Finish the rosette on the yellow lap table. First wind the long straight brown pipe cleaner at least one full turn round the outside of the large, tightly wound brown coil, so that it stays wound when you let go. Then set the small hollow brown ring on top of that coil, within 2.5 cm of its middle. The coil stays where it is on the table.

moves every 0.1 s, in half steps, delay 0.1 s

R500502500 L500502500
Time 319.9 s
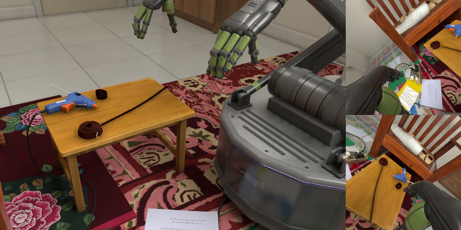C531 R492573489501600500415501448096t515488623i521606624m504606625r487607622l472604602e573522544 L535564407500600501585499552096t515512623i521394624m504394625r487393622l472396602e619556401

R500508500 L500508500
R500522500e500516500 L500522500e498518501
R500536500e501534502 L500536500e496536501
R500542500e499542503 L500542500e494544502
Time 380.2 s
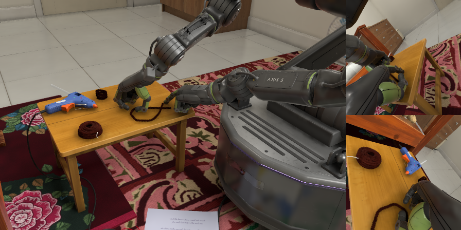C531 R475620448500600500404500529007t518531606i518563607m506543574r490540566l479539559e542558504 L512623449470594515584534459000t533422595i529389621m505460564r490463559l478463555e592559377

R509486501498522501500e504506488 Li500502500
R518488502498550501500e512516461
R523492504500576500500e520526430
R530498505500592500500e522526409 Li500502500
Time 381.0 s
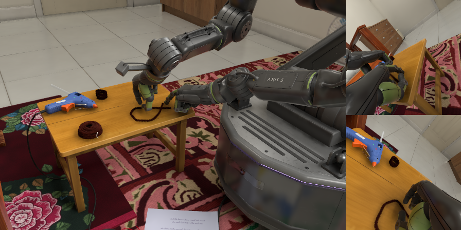C531 R485618450499600499470500595007t518531606i518563607m506543574r490540566l479539560e547564477 L512623449470594515584534459000t533422595i528392621m505460564r490463559l478463555e592559377

R514508503502540499500 Li500500501
R505506502500518500500
R503504501499506498500
R500502500 Li500500499
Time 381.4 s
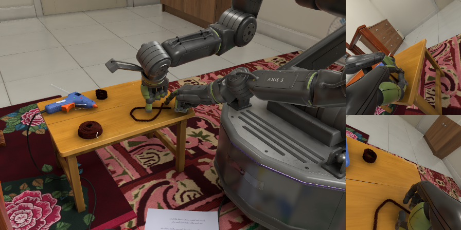C531 R487619451499600500496500600007t518531606i518563607m506543574r490540566l479539560e547564472 L512623449470594515584534459000t533422595i529391622m505460564r490463559l478463555e592559377

R500502500500500500500
hold
R500508504500498500500 Li500501501
R500512504500496500500 Li500500501
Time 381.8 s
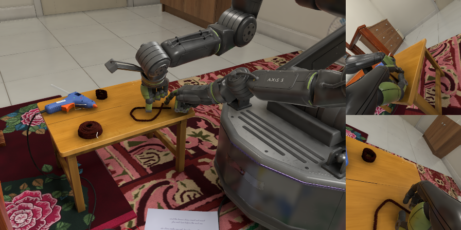C531 R487619450500600500497500600007t518531606i518563607m506543574r490540566l479539560e547564472 L512623449470594515584534459000t533422595i529391621m505460564r490463559l478463555e592559377

R500512504
R501510502
hold
hold
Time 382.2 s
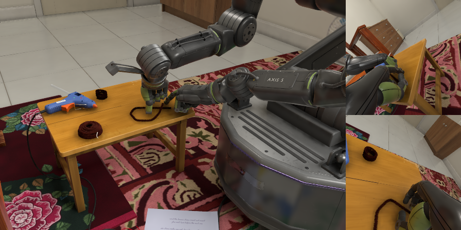C531 R487621451500600500495500600007t518531606i518563607m506543574r490540566l479539560e547564472 L512623449470594515584534459000t533422595i529390622m505460564r490463559l478463555e592559377

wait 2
Rt500504500i500496501
hold
Ri500496500
Rt500502500i501495500 Li500500499
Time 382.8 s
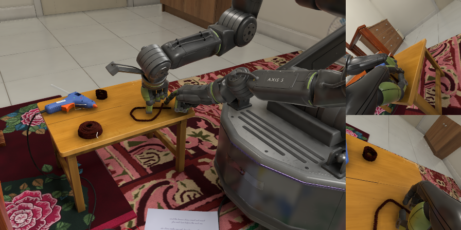C531 R487620451500600500495500600002t518534606i518560608m506543574r490540566l479539560e548564472 L512623449470594515584534459000t533422595i529390622m505460564r490463559l478463555e592559377

Rt500502500i501495500
hold
Rt500497500i500496500
Ri500495500 Li500500501
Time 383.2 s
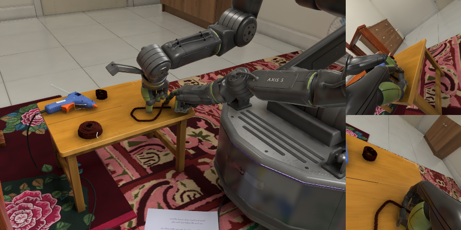C531 R487620451500600501495499600000t518535607i519555608m506543574r490540566l479539560e548564472 L512623449470594515584534459000t533422595i529390621m505460564r490463559l478463555e592559377

hold
Ri501496499 Li500501501
Ri501496499 Li500501500
Rt500501500i500499500
Rt500504498i500497498m500500499r500500499l500500499
Rt500507497i501495497m500500497r500500497l501500497
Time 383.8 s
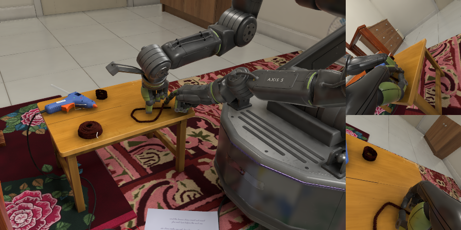C531 R487620451500600500495500600000t518533607i519551608m507543574r490540566l479539560e548564472 L512623449470594515584534459000t533422595i529390621m505460564r490463559l478463555e592559377

R500504500500494500500t500508496i501493496
R501498502500478500500m500500497r500500497
R501494502500456500500t500508496m500500497r500500497l501500497
R498496501500428500500m500500497
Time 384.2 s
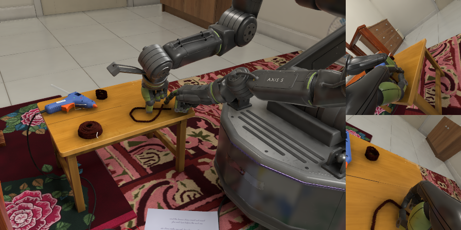C531 R488620451500600500484500599000t518534607i519551608m507543571r490540563l479539557e549565477 L512623449470594515584534459000t533422595i529390621m505460564r490463559l478463555e592559377

R499500498500408500500m500500497r500500497e511496599
R501502497500400500500i501493496m500500497r500500497l500500498 Li500501501
R503502497500398500500m500500497l500500498
R503502497500400500500m500500497r500501497l500500498e485464614
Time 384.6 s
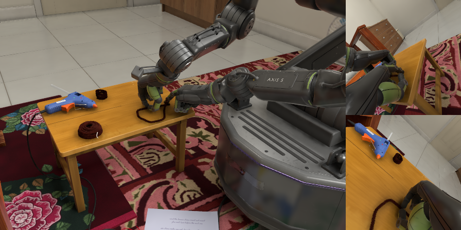C531 R487620451500600501426500567000t518534607i519551608m507543567r490540559l479539554e550562498 L512623449470594515584534459000t533422595i529390621m505460564r490463559l478463555e592559377

R503502497500400500500m500500497l500501498
R503502497500400500500m500501498
R505500496498400501500m500501498r499501499e446428597 Li500500499
R504500499498398501500m500501499l500501499 Li500500499
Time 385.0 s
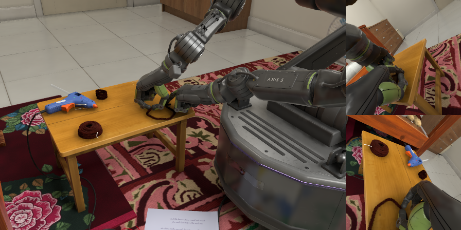C531 R488620450500600501400500500000t518534607i519551608m507544564r490541557l479540552e542551520 L512623449470594515584534459000t533422595i529390622m505460564r490463559l478463555e592559377

R503500501497412499500r499502499 Li499500500
R499500503497450499500 Li500501501
R496500501498492501500l500501500
R496500500498534501500
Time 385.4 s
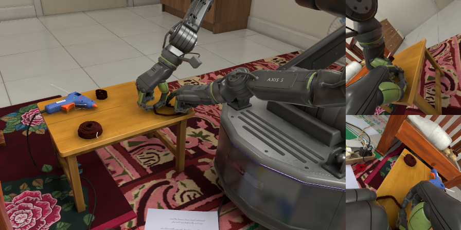C531 R489620450500600501413500452000t518534607i519551608m507545563r490542556l478541551e534541528 L512623449470594515584534459000t533422595i529389621m505460564r490463559l478463555e592559377

R489502500498566501500
R476504499500590500500e545568428
R462506498500594500500e531566410
R464504497500576500500e515550419
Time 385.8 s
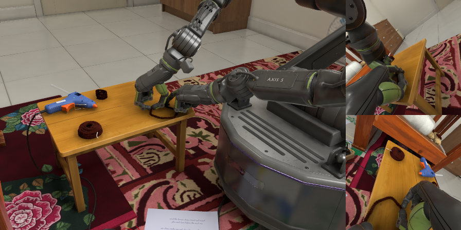C531 R486620450500600500400500500000t518534607i519551608m507545563r490543556l478542551e543554514 L512623449470594515584534459000t533422595i529390621m505460564r490463559l478463555e592559377

R476504499501552502500 Li499501500
R487502501501526502500
hold
hold
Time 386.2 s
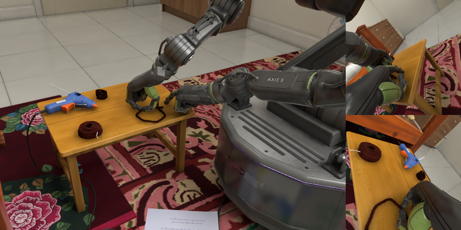C531 R481620450500600500405500531000t518534607i519551608m507545563r490543556l478542551e545558506 L512623449470594515584534459000t533422595i528390621m505460564r490463559l478463555e592559377

hold
R509502501500498500500
R520502503500494500500
R528502506500488500500 Li500501501
R528502506500480500500
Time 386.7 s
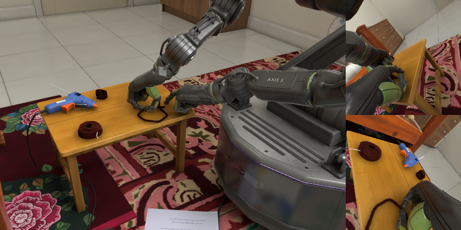C531 R484620450500600500404500528000t518534607i519551608m507545563r490543556l478542551e546557509 L512623449470594515584534459000t533422595i528390621m505460564r490463559l478463555e592559377

R520502503500460500500
R511502500500440500500 Li501501500
R506502500500422500500e453440570 Li501500500
R506502500500412500500
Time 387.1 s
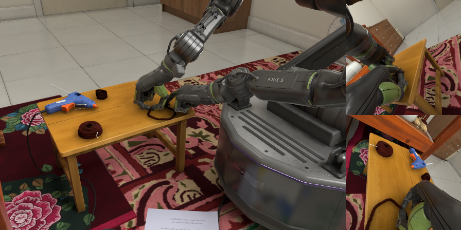C531 R488620450500600500400500494000t518534607i519551608m507545563r490543556l478542551e542550521 L512623449470594515584534459000t533422595i529390622m505460564r490463559l478463555e592559377

R504502500500416500500 Li500501500
R504502500500428500500 Li500501500
R503502501499448498500
R501502502499468498500
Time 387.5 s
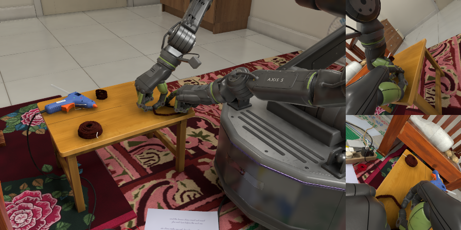C531 R489620450500600501419500441000t518534607i519551608m507545563r490543556l478542551e531537529 L512623449470594515584534459000t533422595i530389621m505460564r490463559l478463555e592559377

R499502503500486500500 Li499502501
R499502503500500500500
R496502501498530501500i502492496 Li498503501
R495502498498560501500e546548480
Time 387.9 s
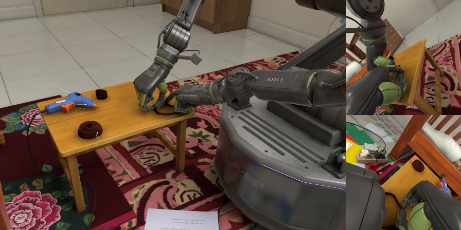C531 R489620450500600501423500436000t518534607i519551608m507545563r490543556l478542551e532538529 L512623449470594515584534458000t533422595i530389621m505460564r490463559l478463555e592559377

R490502497500584500500
R480502497500596500500t500509496
R471502498501588502500
R468502495501570502500i502492495
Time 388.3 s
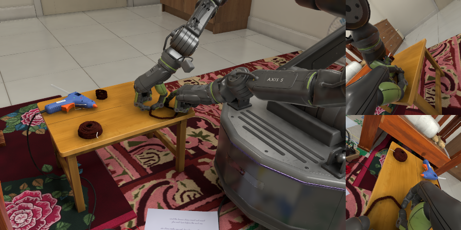C531 R486620450501600500400501492000t518534607i519550608m507545563r490543556l478542551e543553517 L512623449470594515584534458000t533422595i528391621m505460564r490463559l478463555e592559377

R479502495500542500500
R492502497500516500500
hold
hold
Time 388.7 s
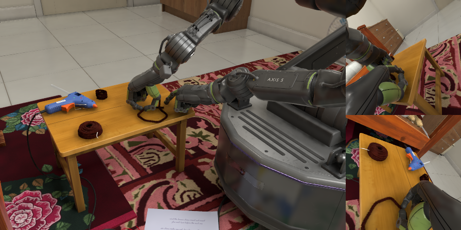C531 R482620450500600500402500518000t518534607i519550608m507545563r490543556l478542551e544556510 L512623449470594515584534459000t533422595i528391621m505460564r490463559l478463555e592559377

R500502500500508500500e496502495 L500498500i500501500
R498502501500520500500e500508483 L500492500
R498502501500534500500 L497490497i500499500
R496502501500548500500 L495488493
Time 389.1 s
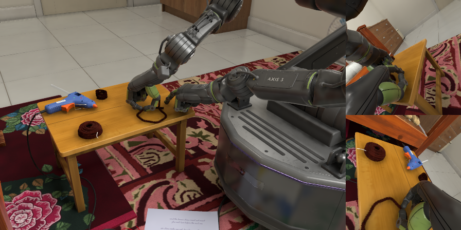C531 R482620450500600500404500527000t518534607i519550608m507545563r490543556l478542551e545558506 L511622449470594515585534459000t533422595i528392622m505460564r490463559l478463555e591559375

R496502501501560502500 L493488488
R496502500501568502500 L489490483
R496502500500572500500e497516417 L482492477
R494502500500574500500 L478496472
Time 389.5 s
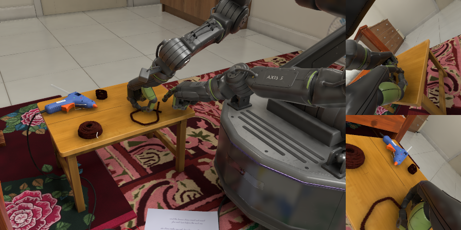C531 R481620450500600500422500562000t518534607i519550608m507545563r490543556l478542551e547562495 L510619447470594515585534459000t533422595i528390621m505460564r490463559l478463555e590558373

R494502500500570500500 L476498467
R496502500500562500500 L475502465
R496502501500546500500 L476502467
R498502501500530500500 L480502471
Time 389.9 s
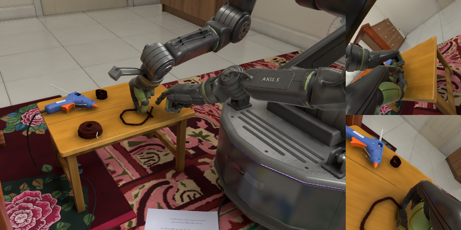C531 R480620450500600500466500594000t518534607i519550608m507545563r490543556l478542551e544563476 L504618439470594515585534459000t533422595i528390621m505460564r490463559l478463555e586555368

R498502501500516500500 L484502476
L489502483
hold
hold
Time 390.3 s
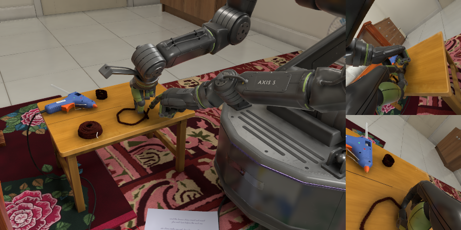C531 R480620450500600500476500597000t518534607i519550608m507545563r490543556l478542551e543563474 L501618434470594515585534459000t533422595i528390621m505460564r490463559l478463555e585554366

hold
L502502493
L502500484
L503500481
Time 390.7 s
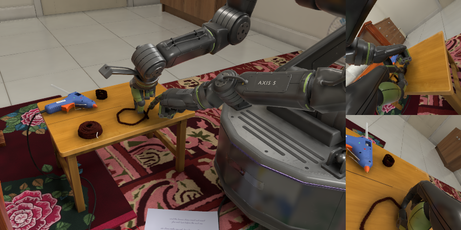C531 R480620450500600500476500597000t518534607i519550608m507545563r490543556l478542551e543563474 L501618432470594515585534459000t533422595i528390621m505460564r490463559l478463555e585554364

L500502485
L497502486
L491500488
L491496493
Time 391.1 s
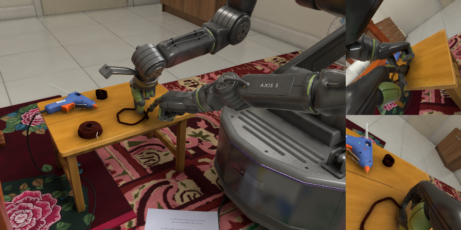C531 R480620450500600500476500597000t518534607i519550608m507545563r490543556l478542551e543563474 L501618429470594515585534459000t533422595i528390621m505460564r490463559l478463555e585553362

L492494497
L496492500
L499492503e489490489
L500492504
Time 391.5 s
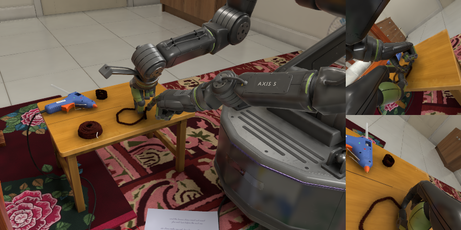C531 R480620450500600500476500597000t518534607i519550608m507545563r490543556l478542551e543563474 L500616429470594515584534459000t533422595i528390621m505460564r490463559l478463555e584551361

L499494503
hold
L501500502
hold
hold
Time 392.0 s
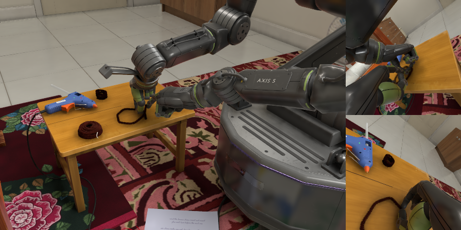C531 R480620450500600500476500597000t518534607i519550608m507545563r490543556l478542551e543563474 L499615429470594515585534459000t533422595i528390621m505460564r490463559l478463555e583551360

L500502504
L498502507
L498500512
L501500513
L503502514
